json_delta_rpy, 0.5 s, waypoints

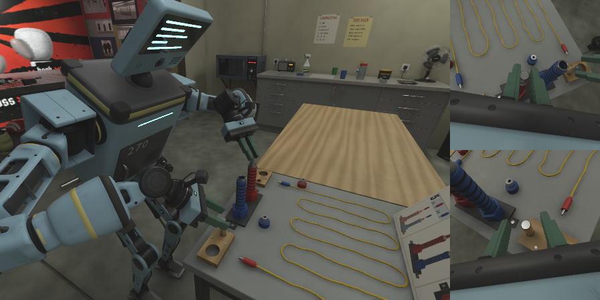R 519 -155 82, 60 48 -64, 62 -78 -1, 48. L 525 40 178, 67 -37 -65, -50 -86 -2, 15. Base. Camera 721 -535 497, -41 80 -45, 89 46 1

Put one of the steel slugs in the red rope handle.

{"right": {"position": {"x": -1.0, "y": 0.5, "z": 0.8}, "rotation": {"roll": 0.0, "pitch": 0.0, "yaw": -0.4}}, "left": {"position": {"x": 0.0, "y": 0.0, "z": -12.0}, "grip": 0.00}, "base": {"forward": 0.0, "left": -0.3, "turn_left": 0.0}}
